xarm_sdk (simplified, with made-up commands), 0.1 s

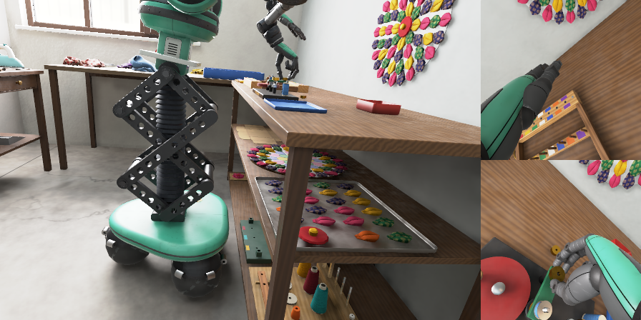R 429 86 883, 0 0 -100, 100 4 0, 17, tips 15 31 123, 24 64 125, 5 62 124, -9 40 63, -21 39 57. L 470 392 1053, 0 0 -100, -100 0 0, 29, tips 56 -104 74, 27 -143 97, 5 -153 102, -18 -145 97, -39 -121 88. Base. Camera 144 -1160 916, 10 94 -31, 99 -7 9
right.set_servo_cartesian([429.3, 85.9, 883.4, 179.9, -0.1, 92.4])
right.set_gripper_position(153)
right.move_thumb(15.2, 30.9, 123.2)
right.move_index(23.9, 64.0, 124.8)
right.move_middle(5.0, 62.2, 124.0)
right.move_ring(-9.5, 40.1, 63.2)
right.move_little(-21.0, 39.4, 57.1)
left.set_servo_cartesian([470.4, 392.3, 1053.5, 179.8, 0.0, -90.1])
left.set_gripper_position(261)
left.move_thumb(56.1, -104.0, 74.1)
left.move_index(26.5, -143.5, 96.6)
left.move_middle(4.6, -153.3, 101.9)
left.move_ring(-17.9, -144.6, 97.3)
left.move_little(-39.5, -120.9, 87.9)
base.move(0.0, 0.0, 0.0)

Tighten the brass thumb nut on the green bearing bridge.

right.set_servo_cartesian([430.1, 86.9, 884.1, 179.9, -0.1, 84.9])
right.set_gripper_position(22)
right.move_thumb(20.2, 67.9, 105.2)
right.move_index(20.4, 44.3, 117.7)
right.move_middle(4.8, 45.1, 116.0)
right.move_ring(-9.5, 40.1, 61.8)
right.move_little(-20.4, 40.4, 54.8)
left.set_servo_cartesian([470.6, 392.2, 1053.3, 179.8, 0.0, -90.1])
left.set_gripper_position(263)
left.move_thumb(55.9, -104.1, 74.1)
left.move_index(27.0, -144.1, 96.1)
left.move_middle(4.8, -153.0, 102.4)
left.move_ring(-17.9, -144.8, 97.2)
left.move_little(-39.9, -123.2, 84.9)
base.move(0.1, 0.0, 0.0)
